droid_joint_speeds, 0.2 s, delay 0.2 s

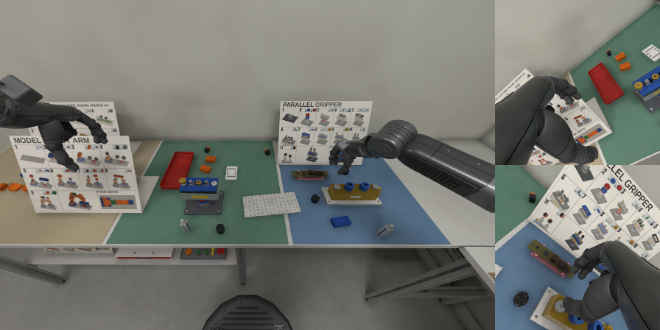R joints 70 65 -71 105 59 -63 40, 512 -321 1024, 0 0 -100, 100 6 0, 36, tips 15 22 124, 24 72 126, 6 72 125, -10 40 67, -21 39 60. L joints 71 82 -37 123 83 -92 37, 373 358 1214, 0 0 -100, -100 1 0, 76, tips 15 -1 124, 24 -92 125, 7 -93 125, -10 -40 66, -21 -39 60. Torso joints 376. Base. Head 0 45. Camera 74 -2 1470, 71 0 -71, 0 -100 0

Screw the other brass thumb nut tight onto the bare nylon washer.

[0.00, 0.00, 0.00, 0.00, 0.00, 0.00, 0.00, 0.63, 0.000, 0.000, 0.000, 0.000, 0.000, 0.000, 0.000, 0.000, 0.000, 0.000, 0.000, 0.000, 0.000, 0.000, 0.000, 0.00, 0.01, 0.00, 0.00, 0.00, 0.01, 0.00, 0.21, 0.000, 0.000, 0.000, 0.000, 0.000, 0.000, 0.000, 0.000, 0.000, 0.000, 0.000, 0.000, 0.000, 0.000, 0.000, 0.000, -0.003, -0.134, -0.01, 0.00, 0.00]
